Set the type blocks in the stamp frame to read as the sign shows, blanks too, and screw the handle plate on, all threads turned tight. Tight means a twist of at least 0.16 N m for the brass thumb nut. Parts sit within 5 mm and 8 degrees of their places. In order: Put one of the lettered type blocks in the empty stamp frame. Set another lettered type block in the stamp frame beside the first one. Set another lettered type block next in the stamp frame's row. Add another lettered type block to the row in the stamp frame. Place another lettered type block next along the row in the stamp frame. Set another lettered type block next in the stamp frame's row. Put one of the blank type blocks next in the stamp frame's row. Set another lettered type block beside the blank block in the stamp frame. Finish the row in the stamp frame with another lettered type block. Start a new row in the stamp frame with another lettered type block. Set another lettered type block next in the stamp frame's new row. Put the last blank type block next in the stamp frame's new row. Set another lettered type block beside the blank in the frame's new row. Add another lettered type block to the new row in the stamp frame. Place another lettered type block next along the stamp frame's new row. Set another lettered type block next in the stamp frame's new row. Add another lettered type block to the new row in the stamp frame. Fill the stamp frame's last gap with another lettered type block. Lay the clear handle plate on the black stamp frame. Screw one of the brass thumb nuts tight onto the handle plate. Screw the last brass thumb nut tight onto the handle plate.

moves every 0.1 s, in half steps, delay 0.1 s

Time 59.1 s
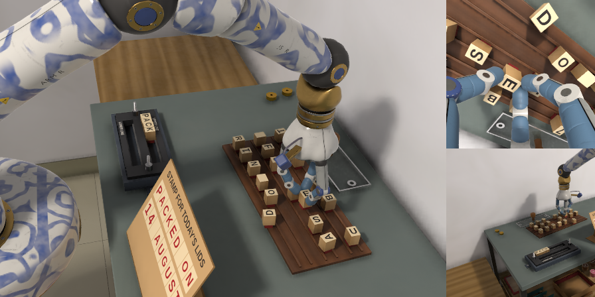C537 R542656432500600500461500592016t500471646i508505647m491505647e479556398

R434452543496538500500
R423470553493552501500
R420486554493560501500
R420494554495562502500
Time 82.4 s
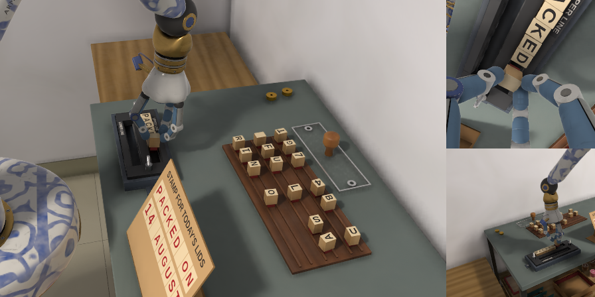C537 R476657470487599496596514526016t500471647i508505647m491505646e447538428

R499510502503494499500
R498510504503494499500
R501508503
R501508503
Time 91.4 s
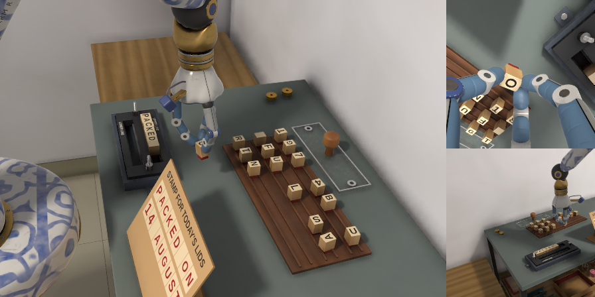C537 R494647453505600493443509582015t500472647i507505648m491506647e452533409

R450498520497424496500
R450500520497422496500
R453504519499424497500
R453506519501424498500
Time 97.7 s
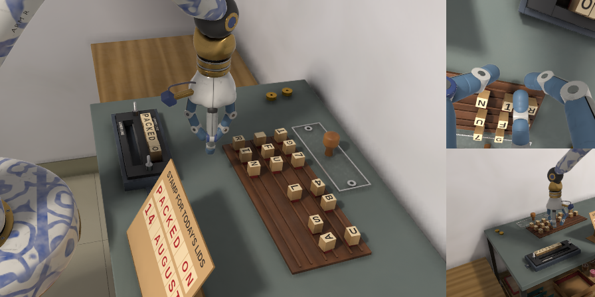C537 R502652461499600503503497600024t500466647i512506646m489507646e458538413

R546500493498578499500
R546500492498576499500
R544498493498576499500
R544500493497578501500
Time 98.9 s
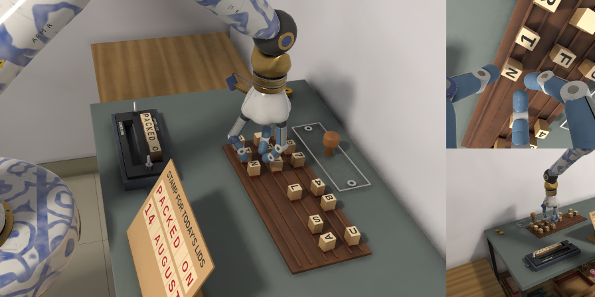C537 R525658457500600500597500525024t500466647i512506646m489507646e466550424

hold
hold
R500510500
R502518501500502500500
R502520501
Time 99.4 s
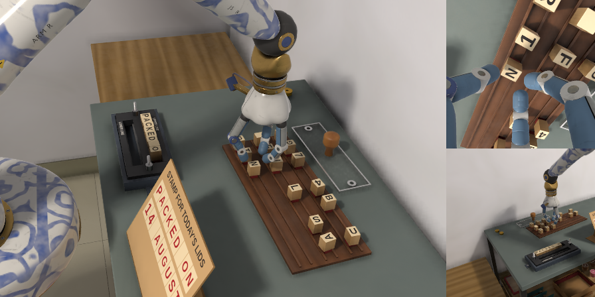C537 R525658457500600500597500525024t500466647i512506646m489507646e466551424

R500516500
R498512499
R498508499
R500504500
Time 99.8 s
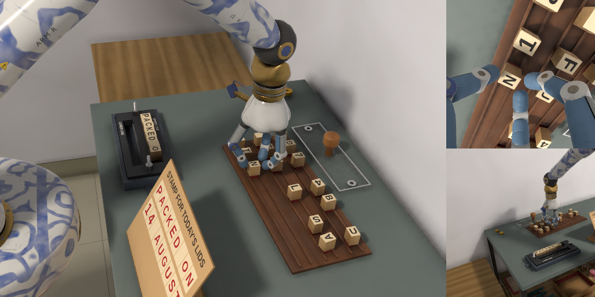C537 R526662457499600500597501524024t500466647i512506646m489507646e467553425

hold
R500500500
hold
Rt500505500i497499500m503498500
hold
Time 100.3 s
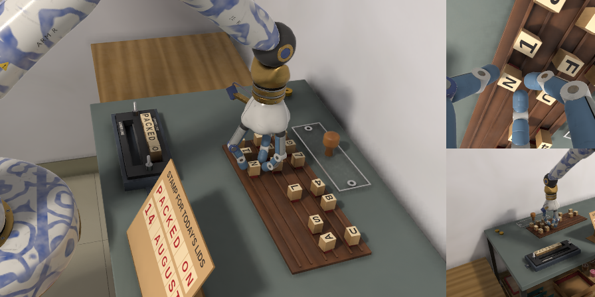C537 R526663457500600500597500524024t500466647i512506646m489507646e467553425

Rt500505500
Ri497499500
Rt500504500m502499500
Rt500505499i498498500m503498500
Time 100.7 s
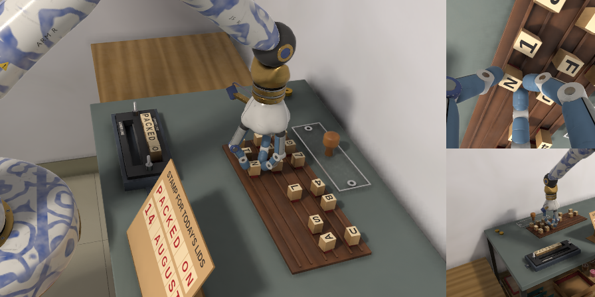C537 R526663457500600500597500524018t500470647i510506647m491506647e467553425

Rt500507499i498498500
Rt500507498i498497500m502497499
Ri498496499m501496498
Rt500505498i497495498m499496499
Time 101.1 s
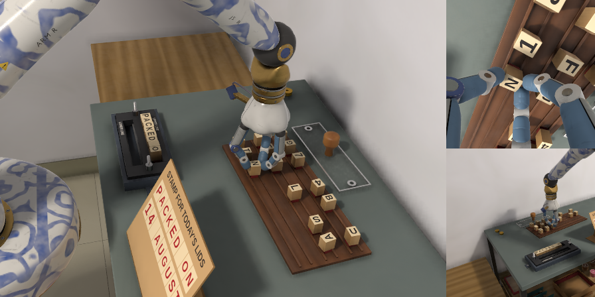C537 R526663457499600500597500524016t500472647i509506648m492506648e467553425

hold
hold
hold
R500488500
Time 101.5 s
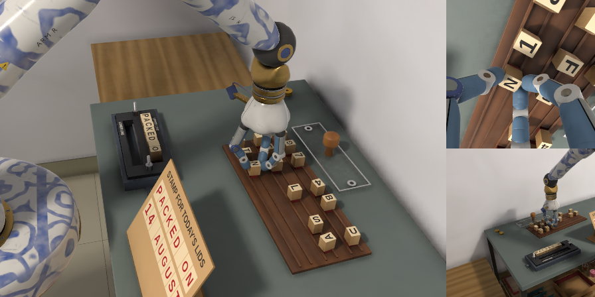C537 R526663457499600500597500524016t500471647i508505648m491505647e467553425

R498474499
R494454499
R481440502
R445440507498500504500
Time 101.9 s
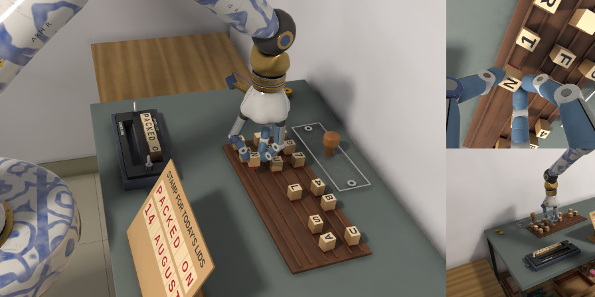C537 R525655457500600500597500524016t500471647i507505647m491505647e465550424

R409452509498500508500
R390470511497498510500
R383488512497498512500
R380502512497498512500
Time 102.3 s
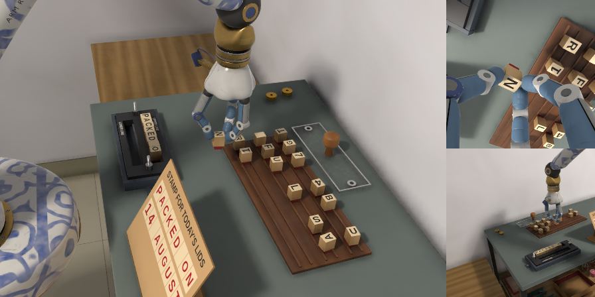C537 R504647459495600499597505525016t500471647i507505647m491505647e454539421

R383510512497498512500
R402528510497500510500
R425546508498500508500
R458546504
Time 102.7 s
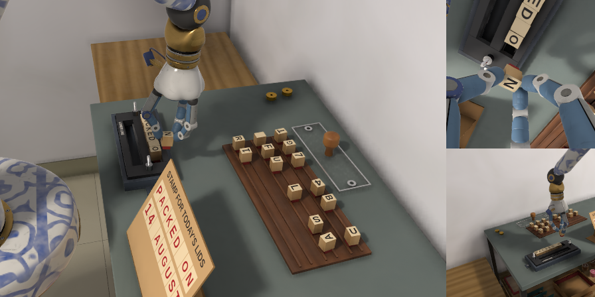C537 R481651462488599497596512525016t500471647i507505647m491505647e445533422

R487532500
R500516500
hold
hold
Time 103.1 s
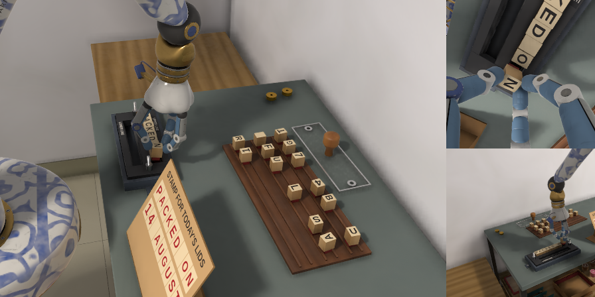C537 R478657462487599497596513525016t500471647i507505647m491505647e446536424

hold
R500502500501498498500
R498506504503494495500
R497508505504492493500
R498508504503494495500
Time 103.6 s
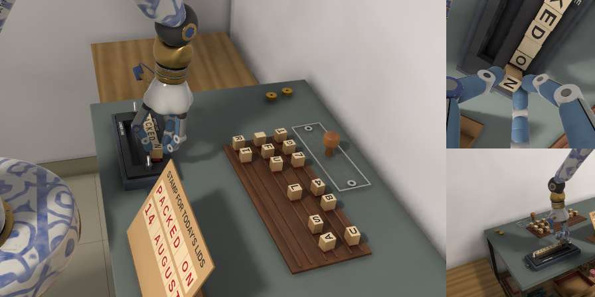C537 R478658463489599498595511528016t500471647i507505647m491505647e446535425

R499508502
R500506500501500498500
R500504500
R500502500
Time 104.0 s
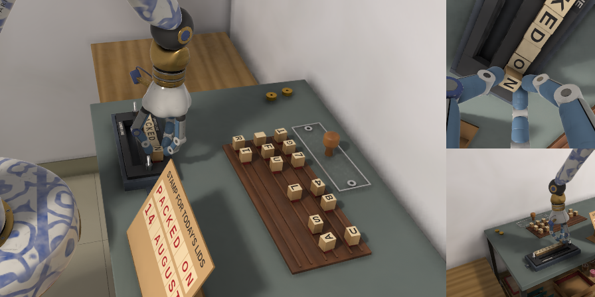C537 R478660463492600499595508530016t500471647i507505647m491505647e446536425

R502504501
R500504500499500497500
R498504499502500492500
R496504498503500488500
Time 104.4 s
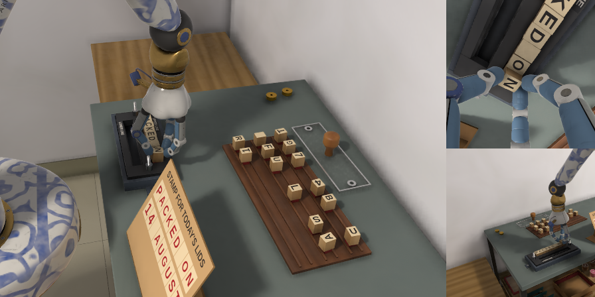C537 R478661463493600499595507530016t500471647i507505647m491505647e446536426

R496506498504500487500
R496508500503500488500
R496506500503500488500
R496504498502500492500
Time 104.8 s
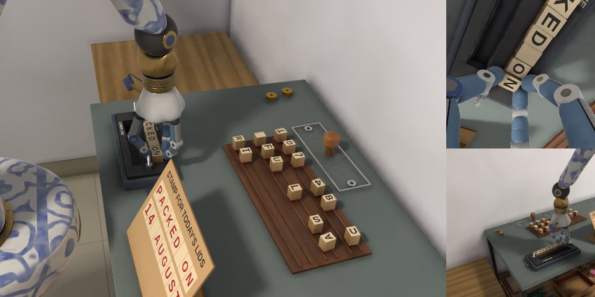C537 R477662463502600502595497530016t500471647i507505647m491505647e442534426

hold
hold
hold
Rt500495500i503501500m498502500
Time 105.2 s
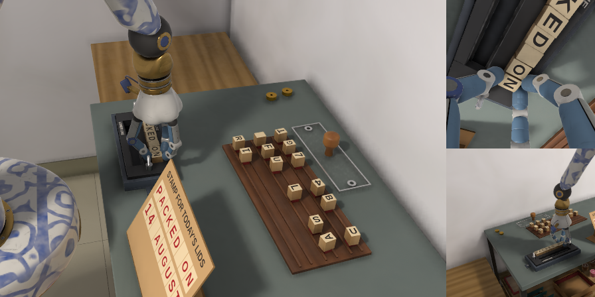C537 R477663463505600502595495530016t500471647i507505647m491505647e441534427

Rt500496499m498503500
Rt500496499
Rt500496500i503502500m498502500
Rt500498500i501501500m499500499
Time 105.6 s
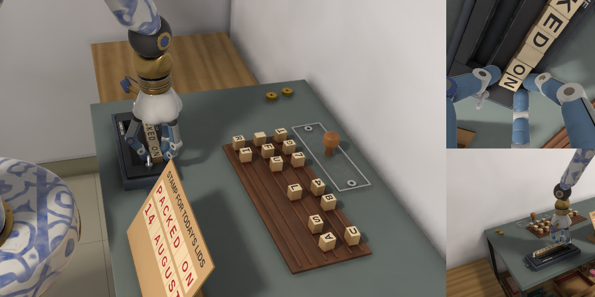C537 R477663463505600502595495530022t500467646i510506647m489507647e441534427

hold
hold
Rt500501500i501500499
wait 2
R500488500
R504476500
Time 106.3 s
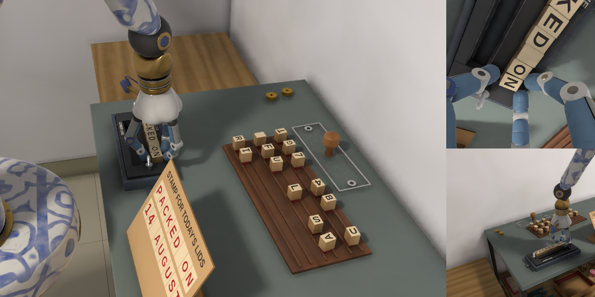C537 R477663463505600502595495530024t500466646i511507646m488507646e441534427

R523462503
R548452506
R582462509498502504500
R610476512498504504500
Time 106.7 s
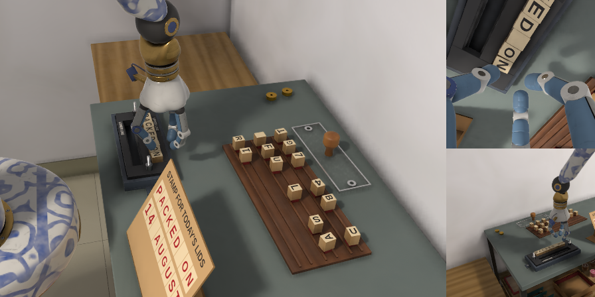C537 R482655464505600502595495530024t500466646i512507646m488507646e440532423

R623490513498504504500
R623498513498504504500
R615510512
R598522510501502503500
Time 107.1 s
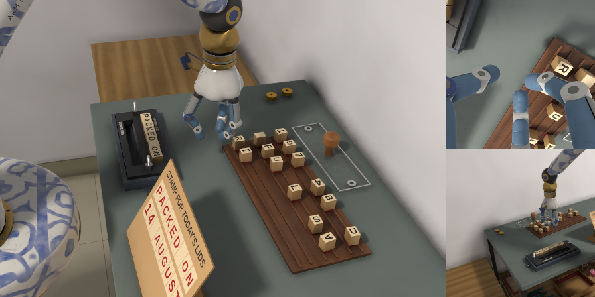C537 R508651466501600500596499527024t500466646i512507646m488507646e454541426

R559528507
R525528503
R504516502
hold
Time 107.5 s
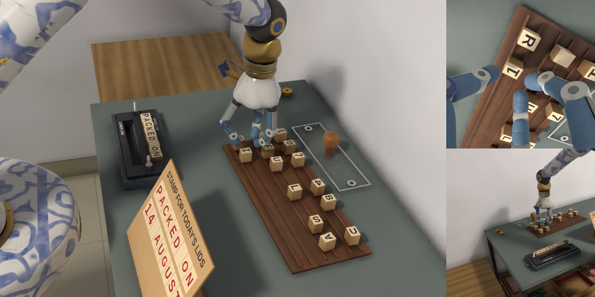C537 R522657467499600500597501526024t500466646i512507646m488507646e464552428

hold
hold
R500510500
R502520501500502500500
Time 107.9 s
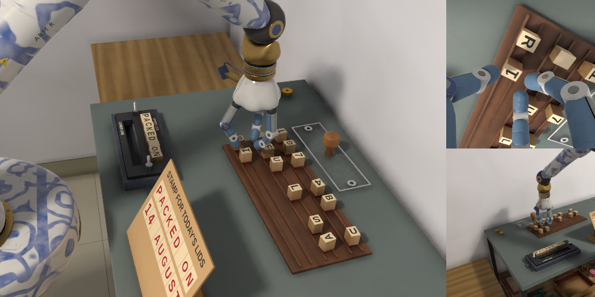C537 R522658467500600500596500526024t500466646i512507646m488507646e464552429

R502520501
R500516500
R498512499
R498510499
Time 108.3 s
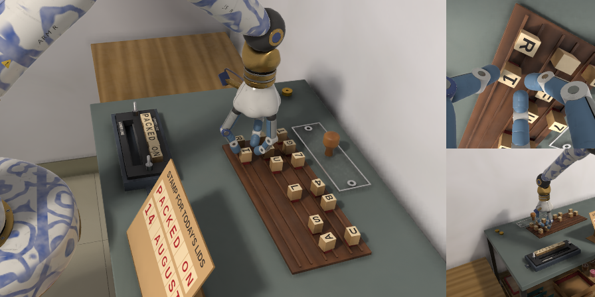C537 R522662467500600500597500525024t500466646i512507646m488507646e465555430

hold
hold
hold
Rt500505500i498498500m502498500
hold
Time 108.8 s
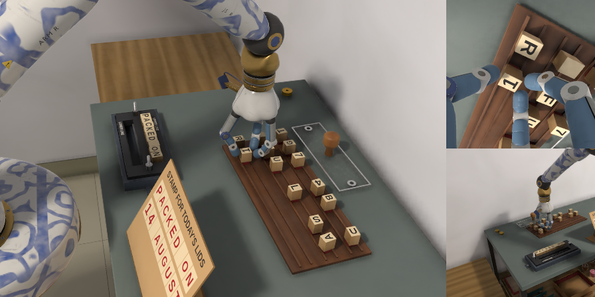C537 R522663467500600500597500525024t500466646i512507646m488507646e466555430

Ri498498500m503498500
Rt500502500i497499500
Rt500503500m503499500
Rt500505500i497499500
Rt500505500i498498500m503498500
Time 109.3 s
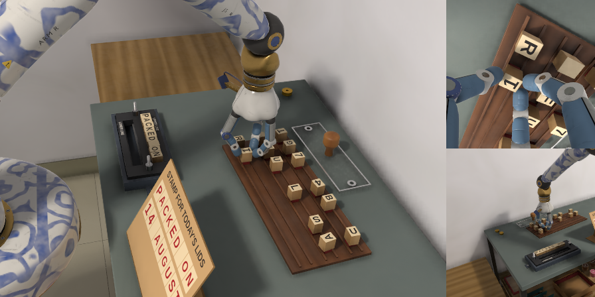C537 R522663467500600500597500525018t500470647i509506647m491506647e466555430

Rt500505499i498497500m502497499
Ri499496500m502496499
Ri498494499m501495498
hold
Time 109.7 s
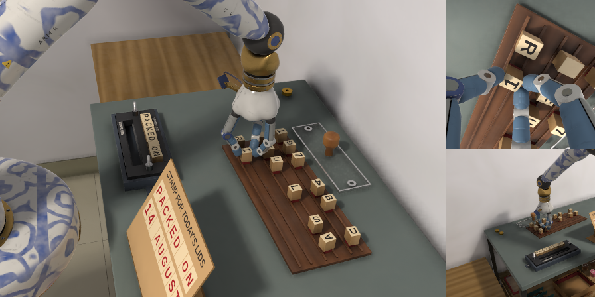C537 R522663467500600500597500525016t500472647i508506648m492506647e465555430

hold
R500488500
R497474501
R492452503500496500500
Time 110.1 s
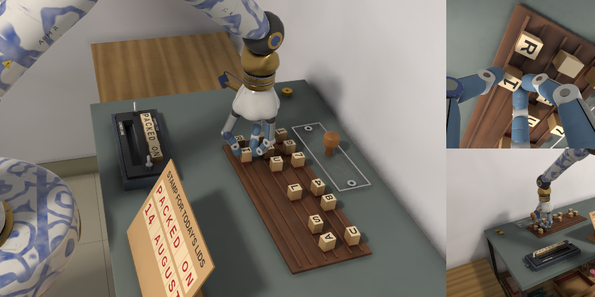C537 R522662467500600500597500525016t500471647i508505648m492505647e465554430

R481436506500490500500
R463442513500466500500
R447462516499440502500
R445478517496428503500
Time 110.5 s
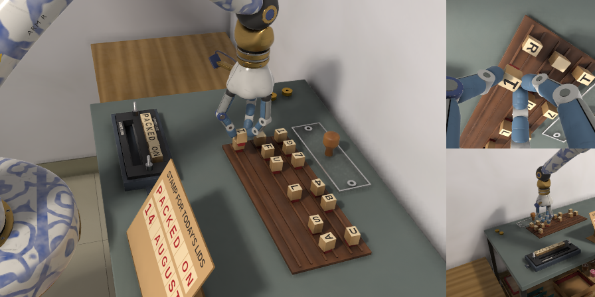C537 R517650469500600500593500538016t500471647i508504648m492504647e460547427

R446486518496424503500
R446492518496424503500
R445496517496424503500
R446498518496424503500
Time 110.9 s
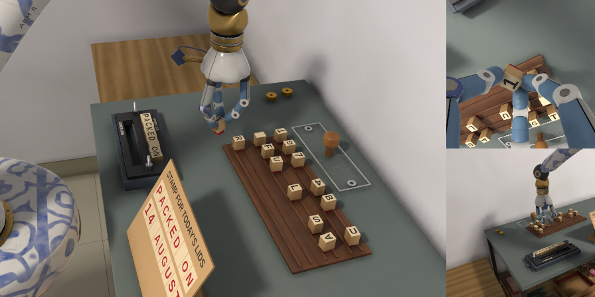C537 R505647473499600497558503582016t500471647i508504648m492504647e456542425

R446498518496424503500
R445498517497424501500
R445500517497424501500
R445500517497424501500
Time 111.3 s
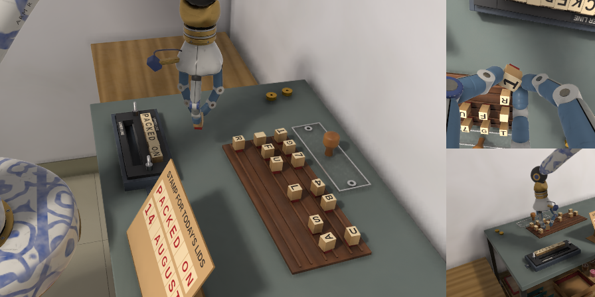C537 R493647477501600494503506600016t500471647i508504648m492504647e453540425

R446498518497424501500
R445498517498424499500
R446500516496426498500
R446500516496424498500
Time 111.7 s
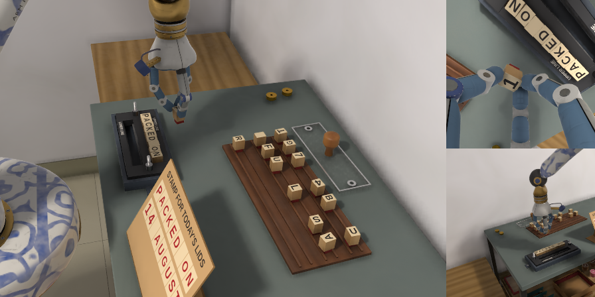C537 R481647482505600494447508584016t500471647i508504648m492504647e449538425

R446500518498424499500
R446500518499424497500
R446502516499424497500
R446504516501424498500
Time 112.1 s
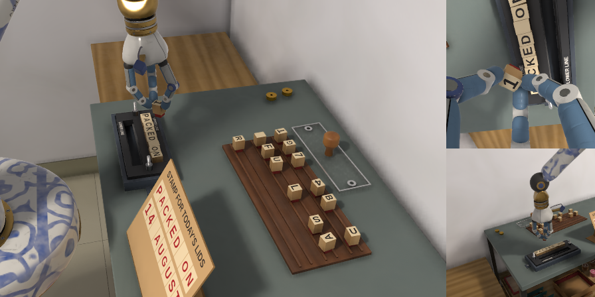C537 R469647486510599496409511540016t500471647i508504648m492504647e446536425

R446510516501428498500
R445526517501438498500
R447540516501450498500
R469542509501474498500
